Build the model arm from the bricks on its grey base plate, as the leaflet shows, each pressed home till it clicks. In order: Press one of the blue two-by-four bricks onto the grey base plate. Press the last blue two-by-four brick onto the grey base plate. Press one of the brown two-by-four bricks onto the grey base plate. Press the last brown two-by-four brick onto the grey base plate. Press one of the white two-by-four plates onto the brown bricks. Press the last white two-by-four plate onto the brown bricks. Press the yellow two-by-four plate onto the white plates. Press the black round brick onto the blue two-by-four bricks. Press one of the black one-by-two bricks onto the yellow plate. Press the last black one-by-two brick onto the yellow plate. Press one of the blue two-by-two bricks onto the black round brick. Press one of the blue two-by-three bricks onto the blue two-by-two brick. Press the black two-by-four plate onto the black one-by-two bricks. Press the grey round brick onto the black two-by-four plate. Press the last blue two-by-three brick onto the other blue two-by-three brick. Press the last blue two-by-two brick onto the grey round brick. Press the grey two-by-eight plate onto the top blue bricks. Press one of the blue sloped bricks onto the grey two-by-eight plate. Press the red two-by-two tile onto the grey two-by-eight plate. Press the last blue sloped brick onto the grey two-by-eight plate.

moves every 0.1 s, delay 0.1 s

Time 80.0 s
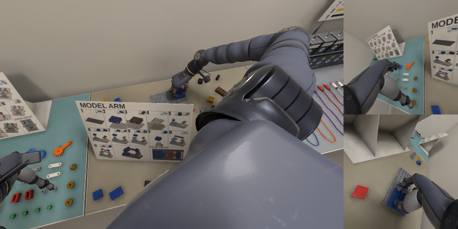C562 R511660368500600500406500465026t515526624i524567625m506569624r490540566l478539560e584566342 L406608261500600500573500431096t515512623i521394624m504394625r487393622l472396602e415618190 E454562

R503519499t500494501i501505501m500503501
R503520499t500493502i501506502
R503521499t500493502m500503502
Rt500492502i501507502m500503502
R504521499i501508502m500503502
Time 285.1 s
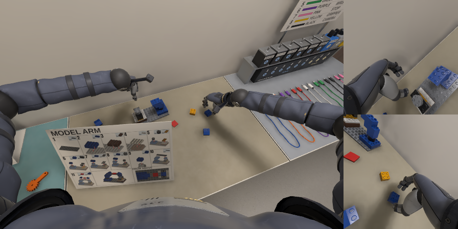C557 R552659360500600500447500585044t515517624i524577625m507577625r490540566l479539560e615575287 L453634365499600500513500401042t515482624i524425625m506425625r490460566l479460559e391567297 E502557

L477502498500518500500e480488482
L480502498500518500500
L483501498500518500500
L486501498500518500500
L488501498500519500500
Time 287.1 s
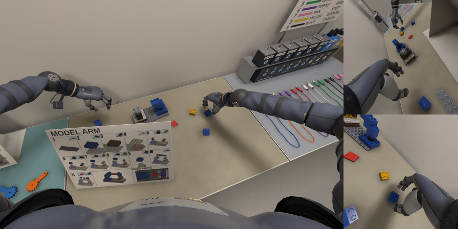C557 R552659360500600500447500585044t515517624i524577625m507577625r490540566l479539560e614575287 L412642348500600500405500470042t515482624i524425625m506425625r490460566l479460559e371563273 E502557

L465510474500513500500
L471510479499510500500
L478509485499507501500
L487507491500504501500
L495503496
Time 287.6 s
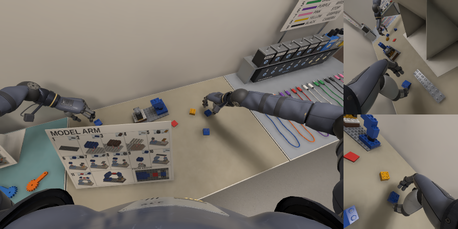C557 R552659360500600500447500585044t515517624i524577625m507577625r490540566l479539560e614575287 L395647335500600500400500491042t515482624i524425625m506425625r490460566l479460559e369563268 E502557

hold
hold
R500501500
R500505500
R500510499
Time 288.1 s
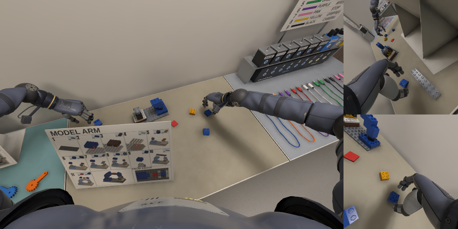C557 R552659360500600500447500585044t515517624i524577625m507577625r490540566l479539560e614575287 L393648334500600500400500492042t515482624i524425625m506425625r490460566l479460559e368563267 E502557

R500514499
R500515500
R500512500
R500507500
hold
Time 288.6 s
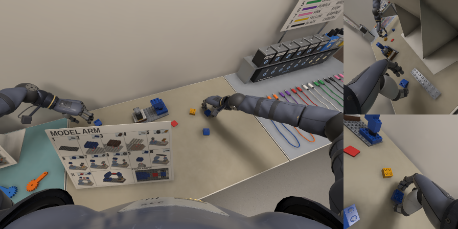C557 R552666360500600500447500585044t515517624i524577625m507577625r490540566l479539560e612579288 L394648334500600500400500492042t515482624i524425625m506425625r490460566l479460559e368563267 E502557

hold
Rt500504500i500495500m500496500
Rt500505500m500495500
Ri500495500m500495500
Rt500504500i500495500m500495500
Ri500495500m500495500
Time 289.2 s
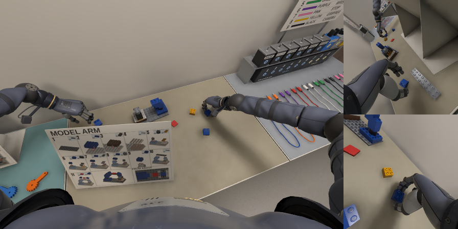C557 R552666360500600500447500585036t515521624i524572625m507573625r490540566l479539560e612579288 L394648334500600500400500492042t515482624i524425625m506425625r490460566l479460559e368563267 E502557

Rt500503500i500494500m500495500
Rt500503500i499494500m500495500
Rt500499500i499499500m500495500
Rt500505499i499497499m500498499
Rt501515497i499493498m499495498r500501498l500500498
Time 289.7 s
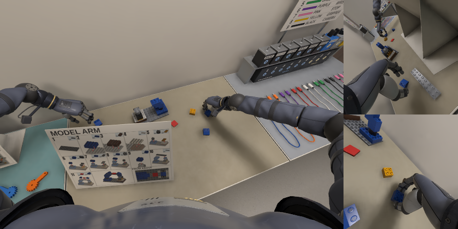C557 R552666360500600500447500585029t515522624i524566626m507566626r490540566l479539560e612579288 L394648334500600500400500492042t515482624i524425625m506425625r490460566l479460559e369563267 E502557

Rt502524493i499489496m499492496r500500497l501500497
Rt502525493i499488496m499490496r500500497
Ri498487496m500489496r500500497l501501497
Rr500500497
Rr500500497l500500497
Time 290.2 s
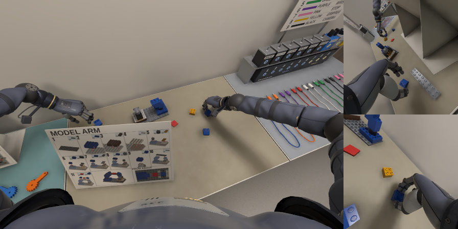C557 R552666360500600500447500585026t515525624i524565625m506566625r490540562l479539557e612579288 L394648334500600500400500492042t515482624i524425625m506425625r490460566l479460559e368563267 E502557

Rr500500497l500500498
hold
R500498500r500501497l500501498
R500489500
R499479501
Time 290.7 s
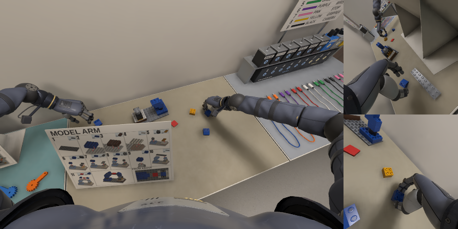C557 R552666360500600500447500585026t515524624i523565625m507566625r490540558l479540553e612579288 L394648334500600500400500492042t515482624i524425625m506425625r490460566l479460559e368563267 E502557

R491473506500497501500t502524493r499501499l500501499e501484507
R481473512500494501500e492483516
R470481520500490500500
R461489525500487499500r500502499l500501499
R456491526500487500500
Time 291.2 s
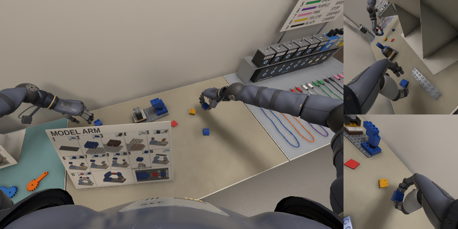C557 R544655365500600500440499580026t515524624i523565625m507566625r490542557l478541552e609573294 L393648334500600500400500492042t515482624i524425625m506425625r490460566l479460559e368563267 E502557

R455491525500489500500
R455490521500492500500
R454488517500495500500
R453487513e463494517
R452486510501501500500
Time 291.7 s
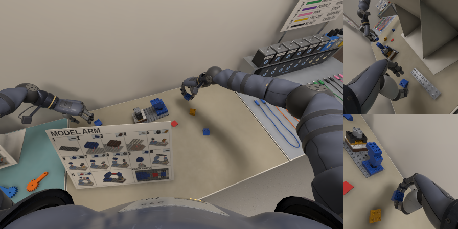C557 R520649377500600499426500568026t515524624i523565625m507566625r490543556l478542551e588574307 L394648334500600500400500492042t515482624i524425625m506425625r490460566l479460559e368563267 E502557

R452485507501504500500
R452484503500507500500
R452484499500509500500
R452484495501509500500
R453486489501510500500e469489505
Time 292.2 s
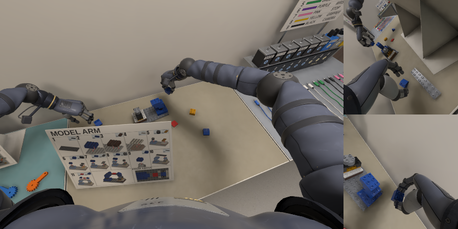C557 R493641380500600499433500574026t515524624i523565625m507566625r490543556l478542551e568569313 L394648334500600500400500492042t515482624i524425625m506425625r490460566l479460559e369563267 E502557

R454489484500510500500e469490503
R456493477500510500500e471494501
R459497470500510500500e475504498
R464500465500510500500e480519494
R469503462500509500500e483530490
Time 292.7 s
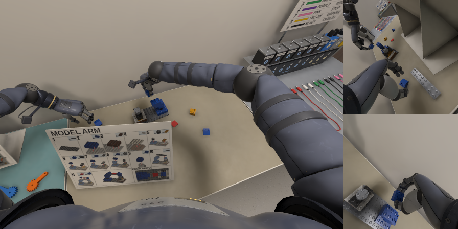C557 R468636370500600500447500585026t515524624i523565625m507566625r490543556l478542551e552567315 L394648334500600500400500492042t515482624i524425625m506425625r490460566l479460559e369563267 E502557

R474506464500508500500e484529489
R479509469500506500500
R486514480500504500500
R494516491e492514493
R499512497
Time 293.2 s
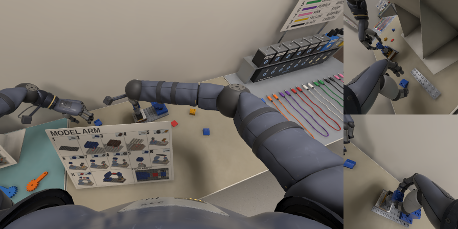C557 R455640353500600500459500591026t515524624i523565625m507566625r490543556l478542551e543579310 L394648334500600500400500492042t515482624i524425625m506425625r490460566l479460559e369563267 E502557

hold
Ri499488497m499489496
hold
hold
R500502500
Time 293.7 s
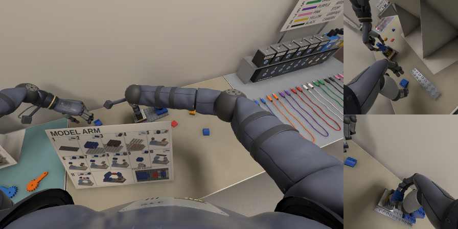C557 R455643352500600500460500591026t515524624i524565626m506566625r490543556l478542551e542582309 L394648334500600500400500492042t515482624i524425625m506425625r490460566l479460559e368563267 E502557

R500504500500501500500
R501504500
R501502501
R501502502
R500502501
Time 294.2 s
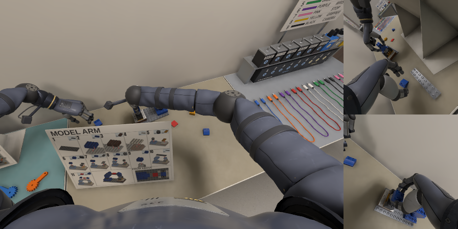C557 R455645352500600500460500592026t515524624i524565626m506566625r490543556l478542551e542582308 L394648334500600500400500492042t515482624i524425625m506425625r490460566l479460559e369563267 E502557

R500502500
R501503500
hold
hold
R501504500t504529490i498486495m499487494
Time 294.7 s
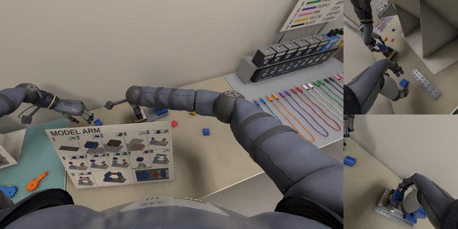C557 R455645353500600500460500592026t514524624i524565626m506566625r490543556l478542551e542583308 L394648334500600500400500492042t515482624i524425625m506425625r490460566l479460559e369563267 E502557

R501507500t505539484i497481493m499482492
R501509500t505540483i497480493m499481492
R502511501t506541482i497479493m500481492
R502511501t506541482i498479492
R502512501
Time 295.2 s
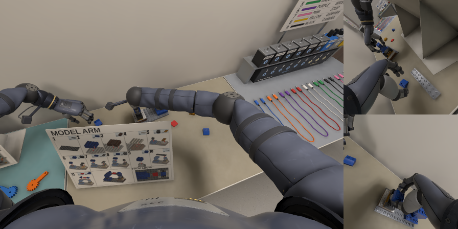C557 R455646353499600500460499592025t514525624i523565626m506565625r490543556l478542551e541583308 L393648335500600501400500492042t515482624i524425625m506425625r490460566l479460559e368563268 E502557

hold
hold
R501509500
R501505500
R500503500
R500501500t503532489i496483495m499485494
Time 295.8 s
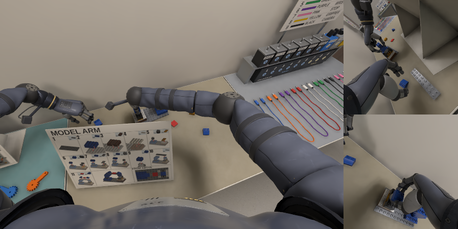C557 R455646353500600500460500592025t515525624i525564625m507565625r490543556l478542551e542583308 L393648334500600500400500492042t515482624i524425625m506425625r490460566l479460559e368563268 E502557

R500500499t501512497i499494498m499495498
Rt500499500i500501500m500501500
Rt500498500i501502500m500502500
R500500500t500497500i500503500m500503500
Rt500497500i500504500m500504500
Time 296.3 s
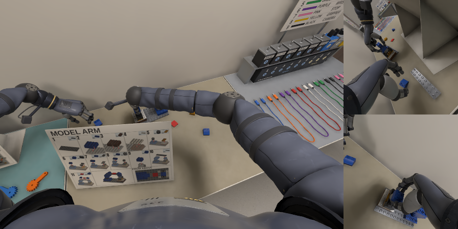C557 R455646353500600500460500592029t515522624i525566626m507567625r490543556l478542551e542583308 L394648334500600500400500492042t515482624i524425625m506425625r490460566l479460559e369563267 E502557

Rt500493500i499509500m500508500r500498504l500498504
Rt500496500i499507500m500506500r500499503l500499503
Rt500498500r500498507l501498506
Rt500501500r500499504l501500503
Rr500500504l500500503 Lt500501501i500497501m500502499
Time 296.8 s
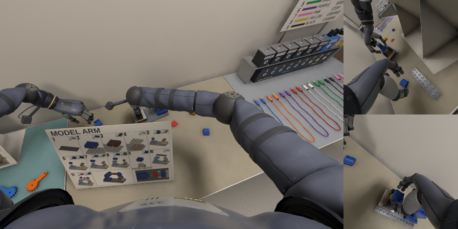C557 R455646353500600500460500592043t515517624i524575626m507575625r490542560l478540554e542583308 L394648334500600500400500492042t515482624i524425625m506425625r490460566l479460559e369563267 E502557

Rr500500502l500500502 Lt500509502i498489502m499514492
Rr500500502 Lt500520501i495479501m499528474
Lt500525498i493476498m500528462
Rr500500502l500500501 Lt500521497i494481496m501515464
Rr500499501 Li496490497m501503478
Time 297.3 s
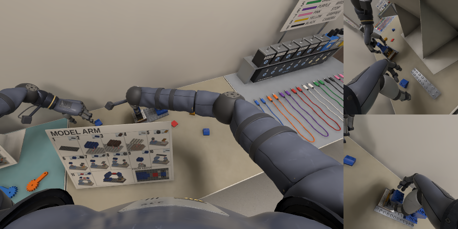C557 R455646353500600500460500592042t515518624i524575626m507575625r490541564l478540558e542583308 L394648334500600500400500492057t515500626i519404627m505452600r490460566l479460559e369563267 E502557

Rr500499501 Lm500501490
Rl501499501 Lm500501494
Lt500495501i500502501
R500492500 L501508498500503500500t500486502i500510502
R501481500 L502519495500507500500t500485500i500511502
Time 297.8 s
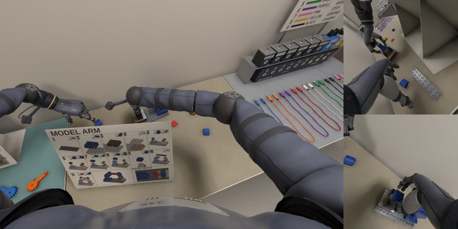C557 R455646353500600500460500592042t515518624i524575626m507575625r490540566l479539560e542583308 L394648334500600500400500492070t515511623i515394624m506457575r490460566l479460559e369563267 E502557

R508474504500497500500 L503526493499511500500t500488496i500513500
R518473509500492500500e524482511 L504528493500514500500t500491491i500511493
R531480515500488500500 L504524495500516500500t501488483i500511488
R541491519500484500500 L504516497500518500500t501490486i501511483
R546499517500482500500 L504509498500518500500t501488491i501510489
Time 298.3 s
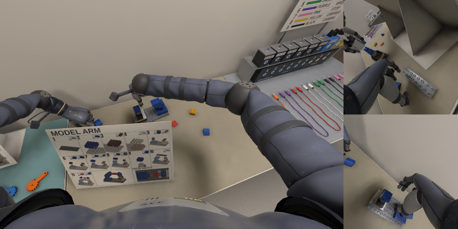C557 R463634356500600500451500587042t515518624i524575626m507575625r490540566l479539560e552577312 L395661331500600500401500514038t516489616i516416619m506457574r490460566l479460559e373570273 E502557

R547502511500482500500 L503505500500518501500t501490497i501510494
R548504503499482500500e547493495 L501502500500518501500t500495499i501510499
R548505496499482500500e547493492 L500500500500518500500i501505500
R548507489500482500500e547496488 L500500499500518500500i501505500
R548508482500483500500e546498484 L501499498500518500500t500499500
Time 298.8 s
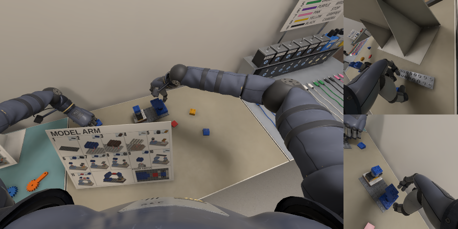C557 R488635361500600500424500565042t515518624i524575626m507575625r490540566l479539560e578574310 L396664331500600500412500547018t517477606i517431608m506457574r490460566l479460559e379574280 E502557

R547509478499484500500e544498481 L500498497500518501500t501497500i500502500
R546509475499484500500e541498479 L500498495500518501500t501496500
R545508474499484500500e539498477 L499498494499518500500t500498499i500503499
R545508473499484500500e536498476 L498498494499518500500t500501500i499500500
R544508472499484499500 L498498493500518500500t500498499i500502499
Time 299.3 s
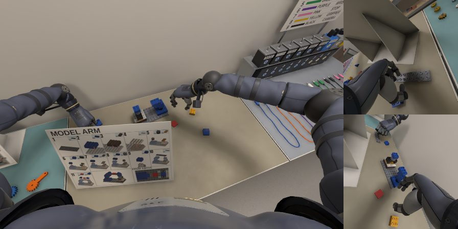C557 R514640349499600501408499539042t515518624i524575626m507575625r490540566l479539560e602572300 L396663329500600500433500574013t517474606i518434608m506457574r490460566l479460559e381574285 E502557

R543508472500484499500 L499497492500518500500t500498500i500499500e499493502
R540507473500485500500 L498498492500517500500
R536507475499487500500 L498500493500515500500
R528509481499490499500 L498502494500512500500
R520510487499493499500 L498505496500509500500
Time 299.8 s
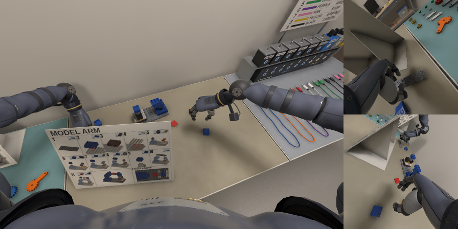C557 R536643335499600501401499512042t515518624i524575626m507575625r490540566l479539560e618572285 L395662325500600500461500592012t517472606i518434607m506457574r490460566l479460559e381571286 E502557

R511507492499495500500 L499505497500505500500
R504504497 L500503499
R501501500
hold
hold
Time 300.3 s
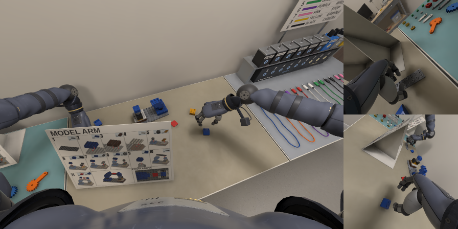C557 R542646331500600500400500505042t515518624i524575626m507575625r490540566l479539560e620572281 L394663324500600500469500595012t517472606i518434607m506457574r490460566l479460559e381572285 E502557

L500503500
L500509501500500501500
L500513501
L500516500
L500514500
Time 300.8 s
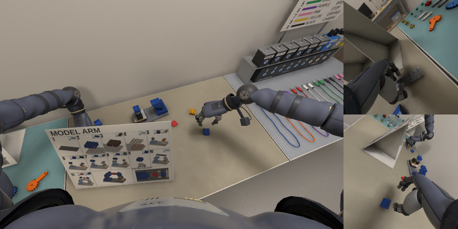C557 R542646331500600500400500505042t515518624i524575626m507575625r490540566l479539560e620572281 L394668324499600500469500595012t517472606i518434607m506457574r490460566l479460559e383574286 E502557

L500511500
L499506499
hold
hold
Lt500496500i500504501
hold
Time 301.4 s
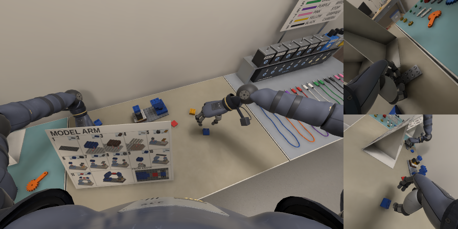C557 R542646331500600500400500505042t515518624i524575626m507575625r490540566l479539560e620572282 L394671324499600500469500595011t517472606i518434607m506457574r490460566l479460559e385577288 E502557

hold
Lt500502500i500504501
Lt500499499i500501500
Lt501495498i501504498m500500497r500500497l500500498
Lt501491497i501507497
Li501507497m500500497r500500497l501500497
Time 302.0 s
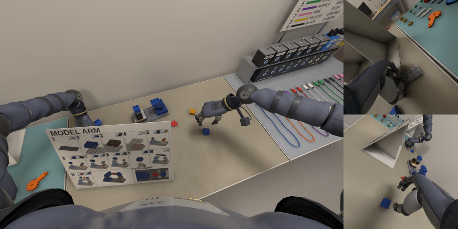C557 R542646331500600500400500505042t515518624i524575626m507575625r490540566l479539560e620572282 L394671324499600500469500595007t517470606i518438607m506457573r490460565l479460558e385577288 E502557

Lt501491497i501509497m500500497r500500497
Lm500500497r500500497l501500498
Lt502491496m500500497r500500497l500500498
Lm500500497r500500497l500500498
hold
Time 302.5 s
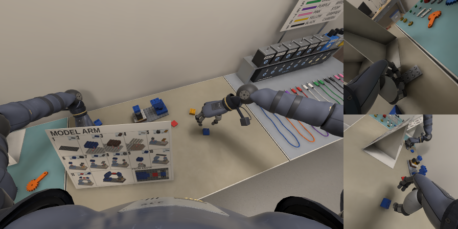C557 R542646331500600500400500505042t515518624i524575626m507575625r490540566l479539560e620572282 L394671324499600500469500595007t517469606i518438607m506457568r490460560l479460555e384577288 E502557

L500499500m500500497r500499497l500499498
L500488500
L502477501500499500500t501492496i501507496m500499497l500499498
L510471504500495500500r499499499
L520471508499490500500l500499499e496486501
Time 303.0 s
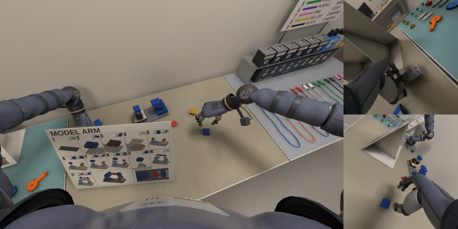C557 R542646331500600500400500505042t515518624i524575626m507575625r490540566l479539560e621572281 L395665324499600500468500595007t518469607i518438608m506456564r491459557l479459552e383574286 E502557

L528476511499485500500t500493497m500499499r499499499l500499499e500489504
L532481514500483499500t500496498i501505498r500499499
L534484515500482499500t500497498i501504498r500498499
L534485514500482500500m500500501r500499500
L534485514500482500500
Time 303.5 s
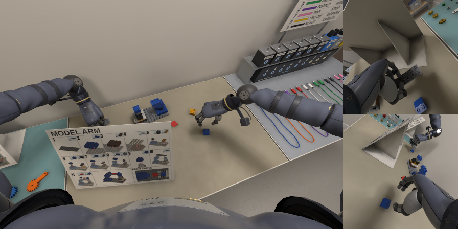C557 R542647331500600500400500505042t515518624i524575626m507575625r490540566l479539560e620573281 L411653331499600499441500581008t517469607i518438608m506455562r490457556l478458551e382570287 E502557

L533485514500482499500
L532485514500481499500e501495503
L531486514500481500500e501494503
L530487513500482500500t500496498i501505497e501496502
L529487512501482500500t500497499i501504498e501497503
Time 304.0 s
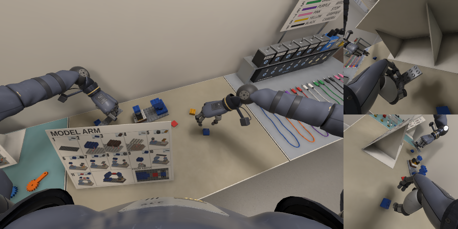C557 R542646331500600500400500505042t515518624i524575626m507575625r490540566l479539560e620573281 L429645339499600499417500556008t517469606i518438608m506455563r490457556l478458551e383568290 E502557

L527488511501482500500
L525489510500482499500t500496498i501505498
L523489510500482499500i501506497
L521490510500482499500m500500499
L519491509501482500500t501495497
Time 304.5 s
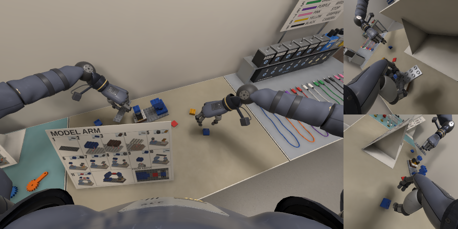C557 R542646331500600500400500505042t515518624i524575626m507575625r490540566l479539560e620573281 L443639345500600499403500524008t517469607i518438608m506455563r490457556l478458551e383566291 E502557

L518491508501482500500t501494497
L516492508500482500500e498492500
L514493507500482499500t500496498i500505498r500499499
L512494506500482500500t500497498i500504498
L510495506500482500500m500500501r499500500
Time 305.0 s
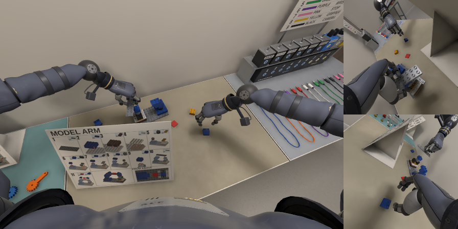C557 R542646331500600500400500505042t515518624i524575626m507575625r490540566l479539560e620572281 L452635350500600499401500490008t517469607i518438608m506455563r490457556l478458551e383563291 E502557

L508495506501482500500r500500501
L506495504501482500500l500500501
L505496503500482500500
L503497503500482500500
L501498502500482500500e497491498
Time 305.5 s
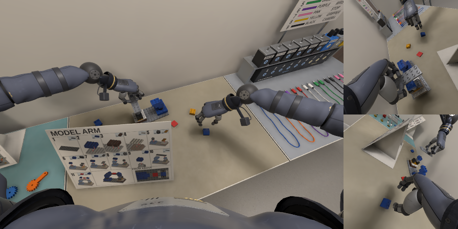C557 R542646331500600500400500505042t515518624i524575626m507575625r490540566l479539560e620572281 L456632352500600500410500457008t517469607i518438608m506455563r490457557l478458552e381560290 E502557

L499499502500481500500
L499499502500481500500
L499500501500482500500
L499500501500482500500
L500500501500482500500
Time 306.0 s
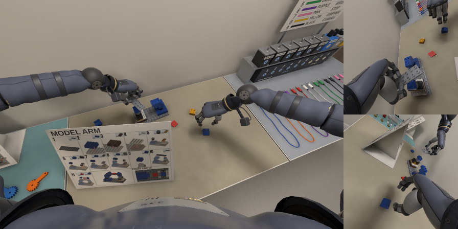C557 R542647331500600500400500505042t515518624i524575626m507575625r490540566l479539560e620573281 L455632353500600500430500429008t517469607i518438608m506455563r490457557l478458552e380558289 E502557

L501500501500482500500e501503501
L501501502500481500500
L502501502500481500500
L502501502500482500500
L503502501500482500500
